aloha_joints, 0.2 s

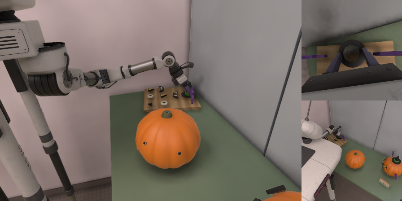R joints -65 69 76 93 116 74 -11, 862 157 46, 49 -12 -86, -21 -98 1, 64. Torso joints 607. Base. Camera 344 -637 476, 30 84 -46, 93 -37 -6
[-1.131, 1.200, 1.333, 1.627, 2.031, 1.290, -0.194, 0.58, 0.607, 0.000, 0.000, 0.000]

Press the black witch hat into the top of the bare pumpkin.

[-1.130, 1.200, 1.334, 1.626, 2.031, 1.289, -0.193, 0.22, 0.607, 0.000, 0.000, 0.000]
